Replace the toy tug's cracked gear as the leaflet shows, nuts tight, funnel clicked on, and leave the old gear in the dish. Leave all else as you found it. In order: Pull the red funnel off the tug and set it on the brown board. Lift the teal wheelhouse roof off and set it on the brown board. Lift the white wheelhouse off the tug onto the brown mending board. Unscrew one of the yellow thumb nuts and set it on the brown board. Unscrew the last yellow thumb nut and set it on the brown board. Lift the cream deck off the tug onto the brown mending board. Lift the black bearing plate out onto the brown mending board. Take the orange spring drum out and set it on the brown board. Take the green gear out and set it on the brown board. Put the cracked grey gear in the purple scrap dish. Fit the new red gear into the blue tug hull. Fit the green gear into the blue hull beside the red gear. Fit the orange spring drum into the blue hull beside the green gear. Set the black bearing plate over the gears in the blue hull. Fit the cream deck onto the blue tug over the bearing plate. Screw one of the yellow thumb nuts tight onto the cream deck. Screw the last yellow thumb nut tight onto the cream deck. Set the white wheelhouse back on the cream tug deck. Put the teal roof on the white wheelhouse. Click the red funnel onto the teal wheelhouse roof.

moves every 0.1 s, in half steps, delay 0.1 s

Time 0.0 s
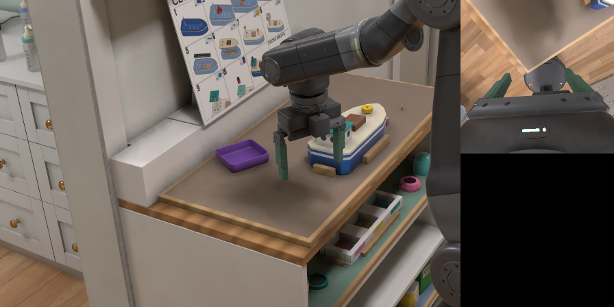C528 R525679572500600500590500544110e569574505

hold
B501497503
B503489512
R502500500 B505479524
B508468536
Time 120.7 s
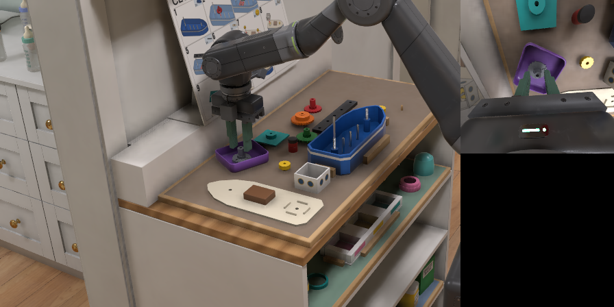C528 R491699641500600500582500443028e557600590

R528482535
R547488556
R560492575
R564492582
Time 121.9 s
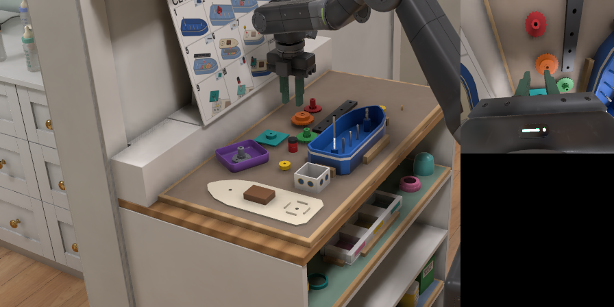C528 R527696688500600499582500443028e571603614

R557502572
R547504559
R530506536
R514510515
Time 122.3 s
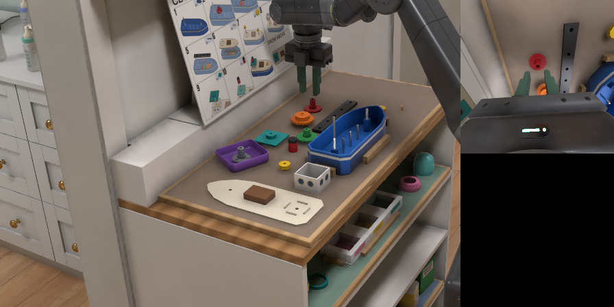C528 R537697701500600499582500443028e574608622

R504506501
hold
R501498498
hold
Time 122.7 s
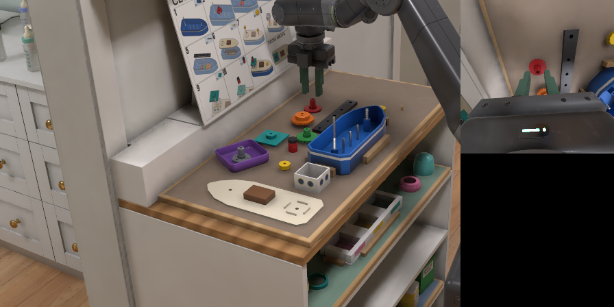C528 R538698702500600500582500443028e574608623

hold
R501506496
R501514496
R503522497
R501524498
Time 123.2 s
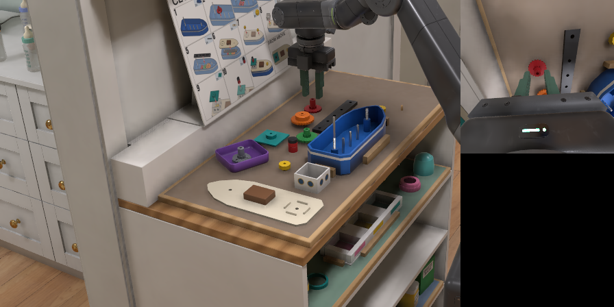C528 R538701702500600500582500443028e574609623

R501522498
R500514497
R501506496
hold
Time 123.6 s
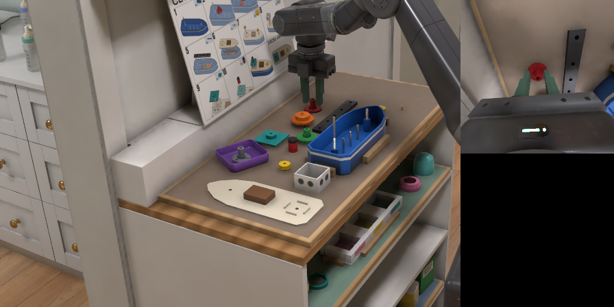C528 R538705702500600500582500443028e573610624

hold
R501496498500500500472
hold
hold
hold
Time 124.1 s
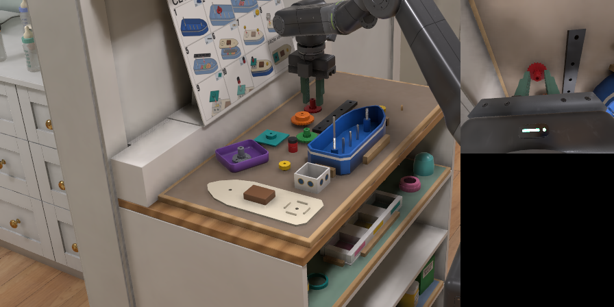C528 R538705702500600499582500443017e573610624

hold
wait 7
R500482494
R502466489
R507450461
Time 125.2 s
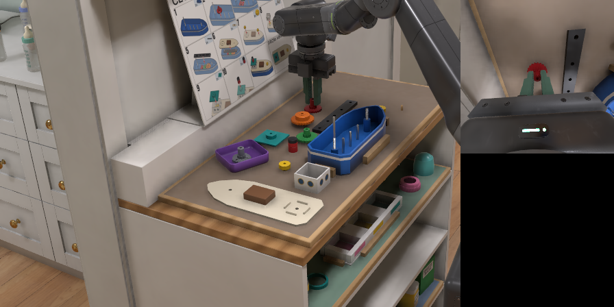C528 R538702701500600499582500443014e574609623

R512446431
R514450407
R517464394
R519476389
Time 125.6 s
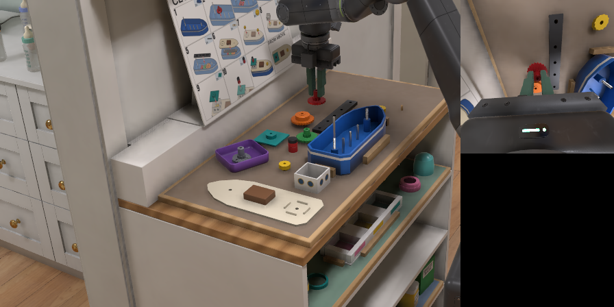C528 R540693686500600500582500443014e580595608

R518484387
R518488387
R518490387
R518492387500500500500
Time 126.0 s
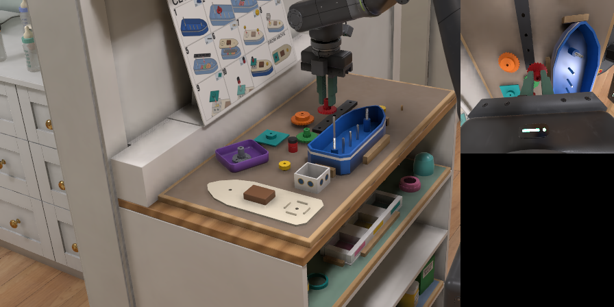C528 R544690663500600500582500443014e588584592

R517494388
R517498401
R515502421
R509510453
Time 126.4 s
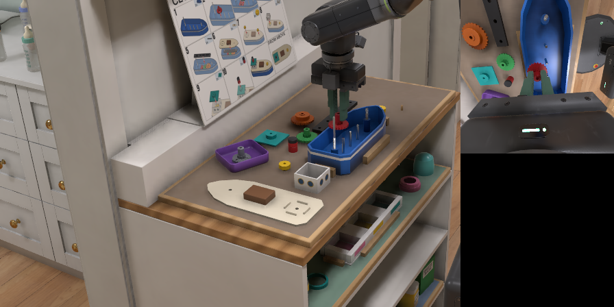C528 R548689641500600501582500443014e595578579

R504514480
R500510494
hold
hold
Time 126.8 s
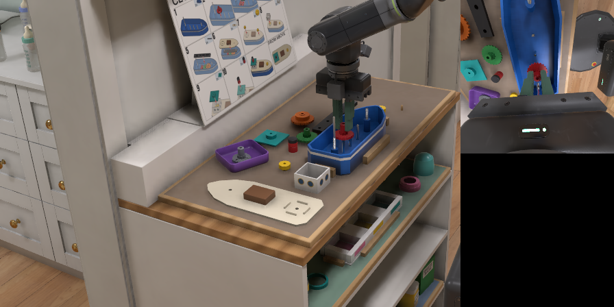C528 R549691636500600500582500443014e595578578

hold
hold
hold
R502500501
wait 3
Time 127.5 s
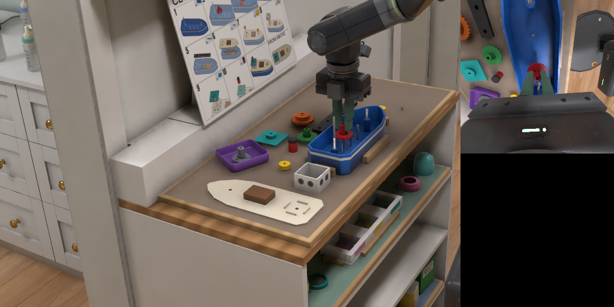C528 R549691637500600500582500443014e595578578

R500502500
R500506500
R500510500
R501510498
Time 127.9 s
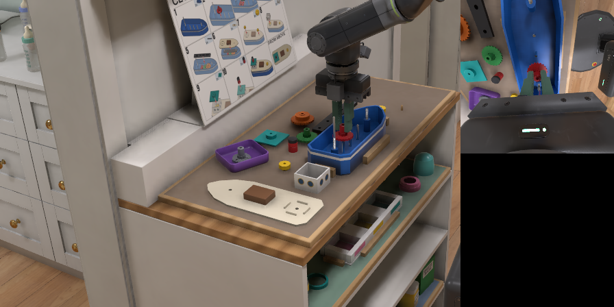C528 R549693637500600500582500443014e594578579

R501506498
hold
hold
R500508500
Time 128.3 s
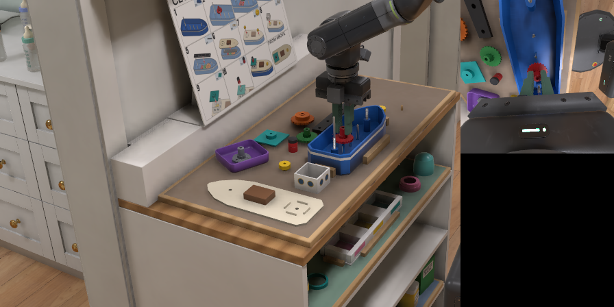C528 R549694637500600500582500443014e594579579

R500518500
R500530500
R503538500
R501532498
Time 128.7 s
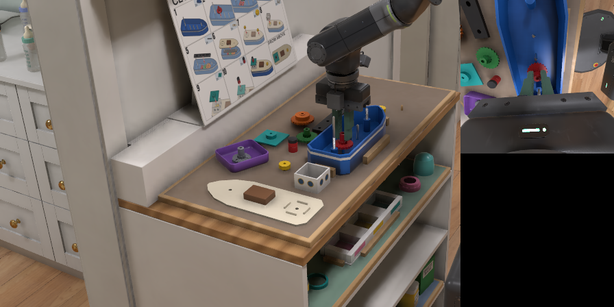C528 R549700637500600500582500443014e591580582

R501518498
R501508498
hold
hold
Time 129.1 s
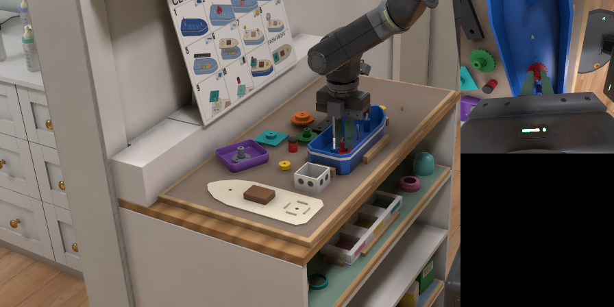C528 R549702637500600500582500443013e590581583

R501500498500500500514
hold
hold
hold
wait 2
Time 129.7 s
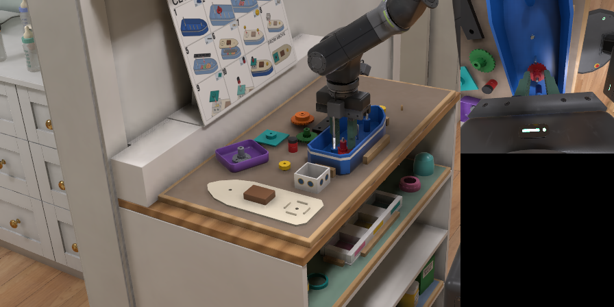C528 R549702637500600500582500443028e590581583

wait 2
R500484500
R500470500
R500460500
R497458503
R483466520
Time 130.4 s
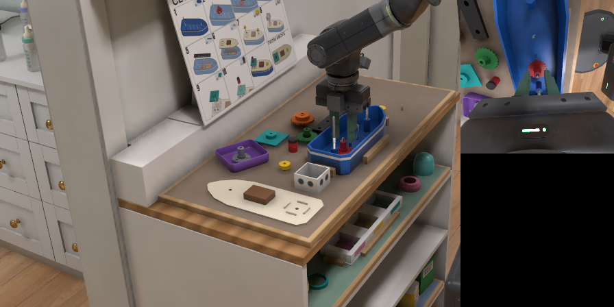C528 R548696637500600500582500443028e593579580

R468482541
R451496563
R440502575
R439510577
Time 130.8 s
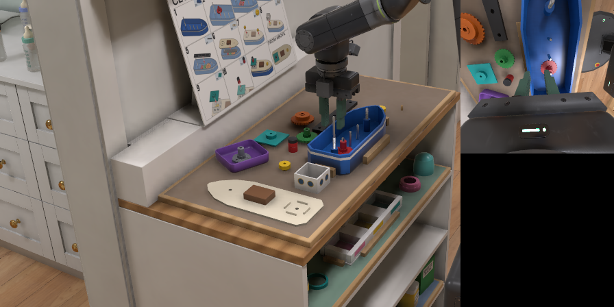C528 R542693645500600500582500443028e588582585

R447516568
R465522544
R483522520
R496512505
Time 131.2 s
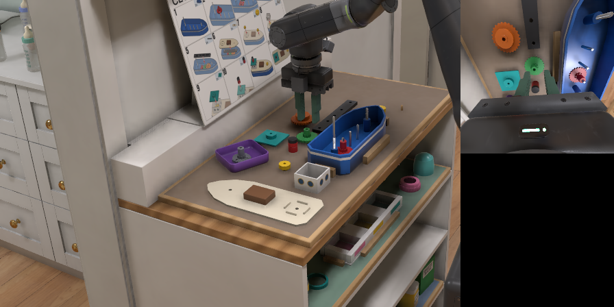C528 R530697660500600499582499443028e577590596

hold
hold
hold
hold
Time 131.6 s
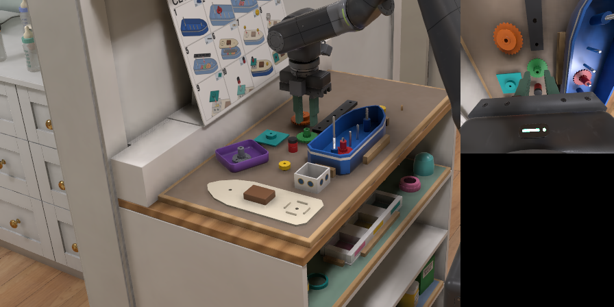C528 R530698660500600500582500443028e577590597

hold
hold
R500498497
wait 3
R503512497
R503524497
R501528498
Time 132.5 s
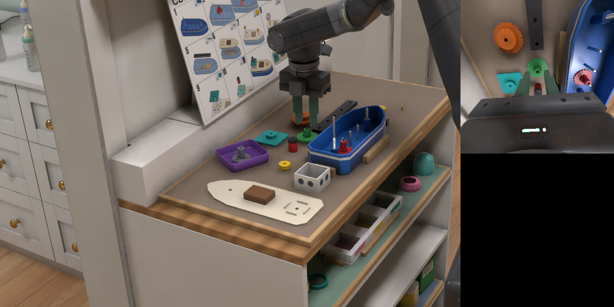C528 R530700660500600500582500443028e576591597

R501524498
R501514498
hold
hold
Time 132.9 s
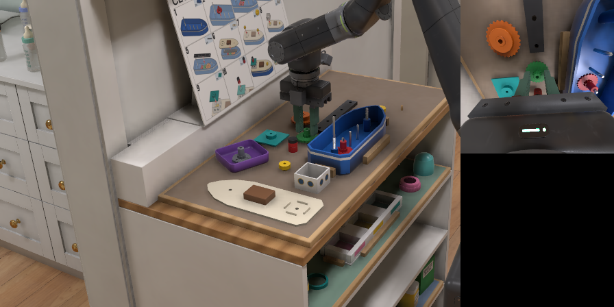C528 R530704660500600500582500443028e575592598

R500498497500500500472
hold
hold
hold
hold
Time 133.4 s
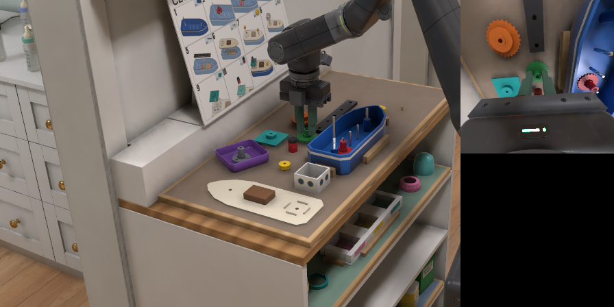C528 R530704660500600500582500443014e575592598

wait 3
R501488498
R503472497
R509448492
R520434486
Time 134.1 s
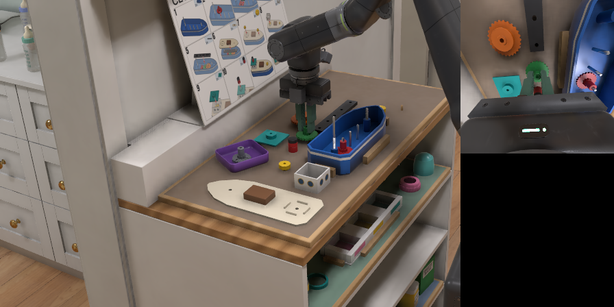C528 R530700659500600500582500443014e577590596

R540436471
R561450457
R574468448
R577488447
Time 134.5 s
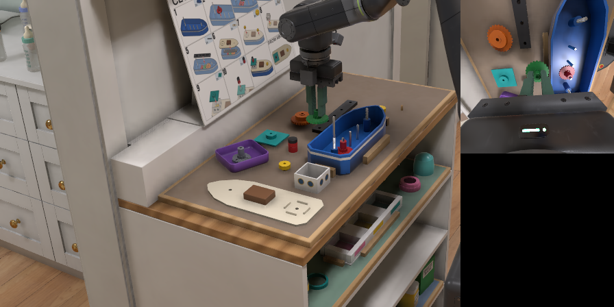C528 R540688653500600500582500443014e589582587

R566500454
R551506462
R531512476
R513516490
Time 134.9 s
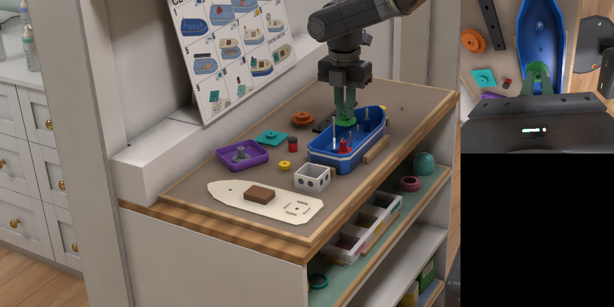C528 R553689644500600500582500443014e596578581

R503512497
hold
hold
R500498500
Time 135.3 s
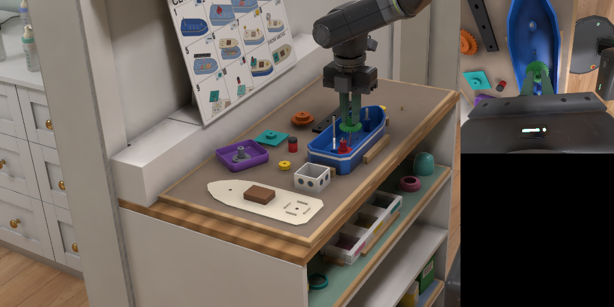C528 R553691644500600500582500443014e596579581

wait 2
R500502500
R498504499
R498508499
R501510498
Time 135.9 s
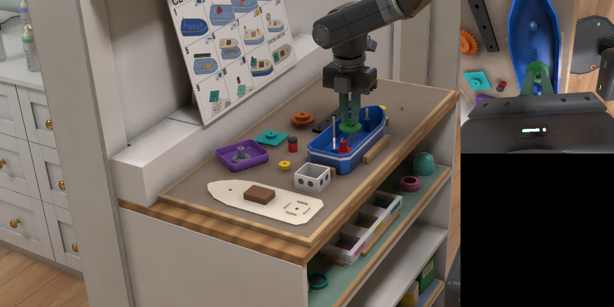C528 R553691644500600500582500443014e595579582

R501508498
hold
hold
hold
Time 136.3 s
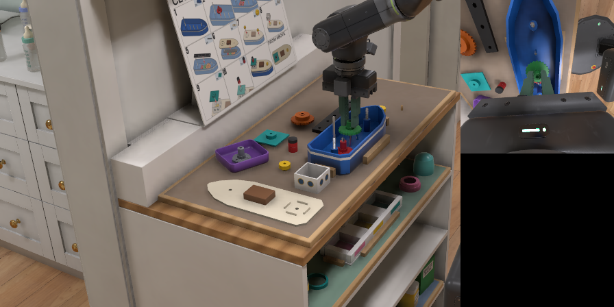C528 R553693644500600500582500443014e595579582

R501508498
R501518498
R500530500
R500536500
R501530498
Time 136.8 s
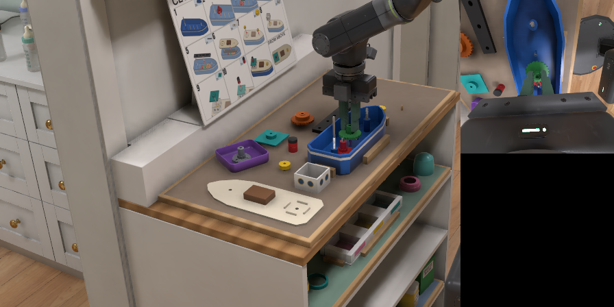C528 R553698644500600500582500443014e592581585

R501518498
R501508498
hold
hold
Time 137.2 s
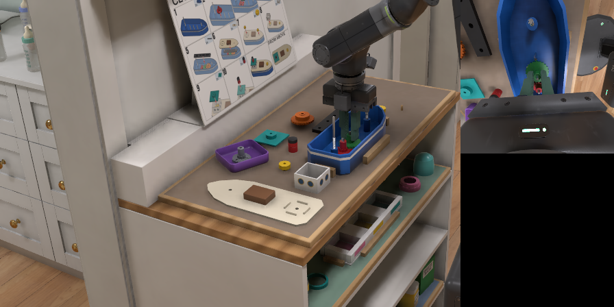C528 R553701644500600500582500443014e591581586

R501500498500498500514
hold
hold
hold
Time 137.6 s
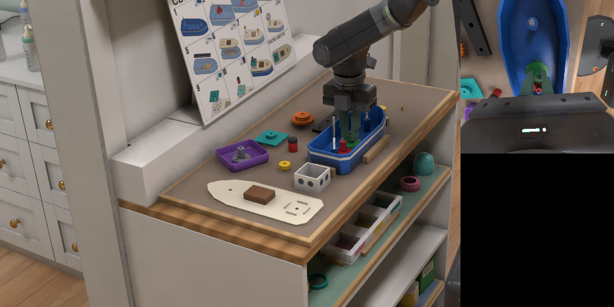C528 R553701644500600500583500444014e591581586

hold
hold
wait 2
R500482497
R500468500500502500521
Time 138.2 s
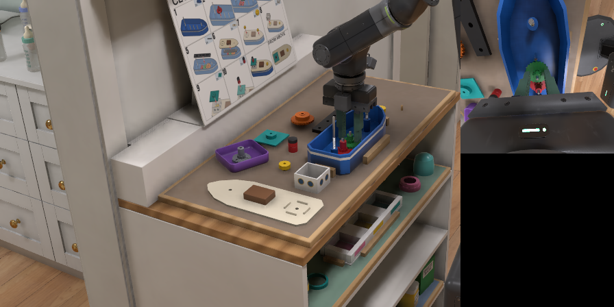C528 R553700644500600500583500444028e591581585

R499460502
R495462509
R481474531
R465488557
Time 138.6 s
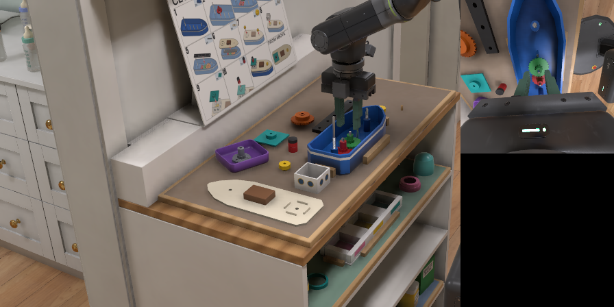C528 R551693647500600500582500443049e593580584

R452500577
R444504589
R440506594
R443508594
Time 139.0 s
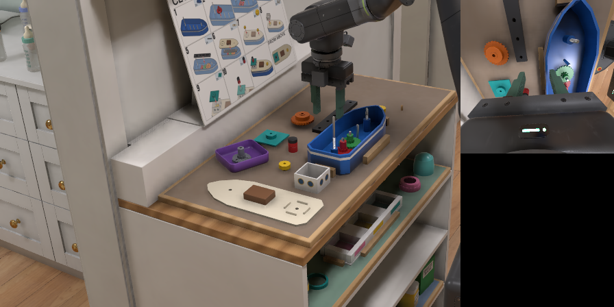C528 R539694665500600499582499443049e582588598

R447510586
R454512572
R471514546
R487514521
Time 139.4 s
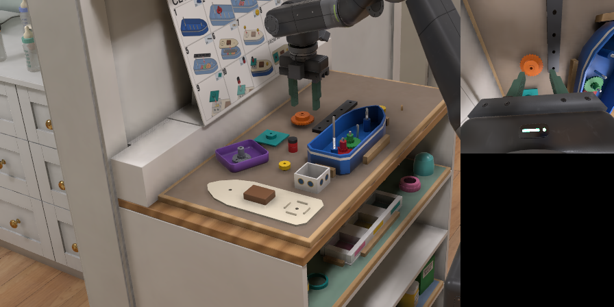C528 R530697681501600499582499443049e573599609

R498508506
hold
hold
R500498497
hold
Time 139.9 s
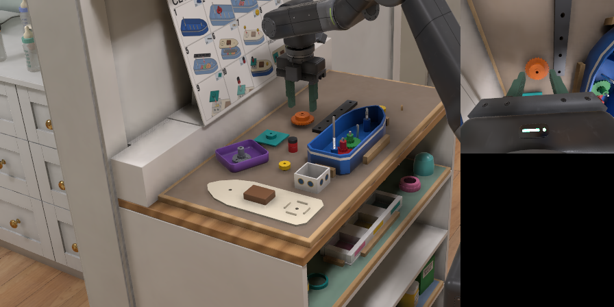C528 R529698682500600500582500443049e573600610

hold
R500512497
R500524497
R500528497
R501522498502498501500
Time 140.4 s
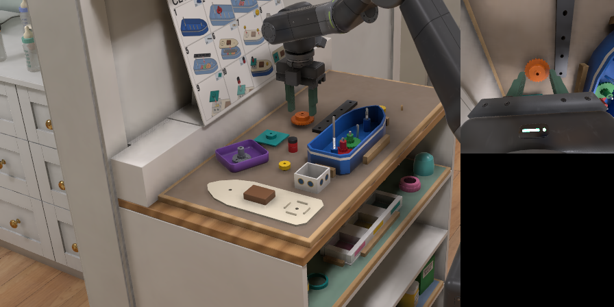C528 R529702681500600499582499443049e572601611

R501512498
R503504497
hold
R501498498500500500460
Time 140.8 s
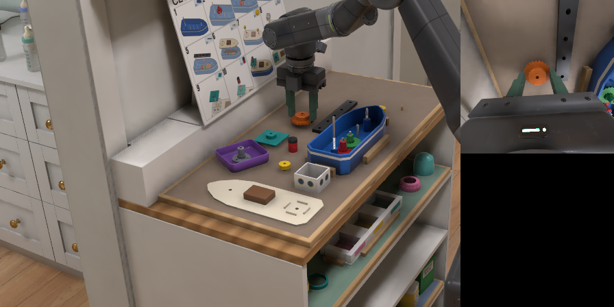C528 R529704681500600500583500444049e571601611

R501498498500500500460
R500498497500502500460
hold
R500498497500500500460
R501498498
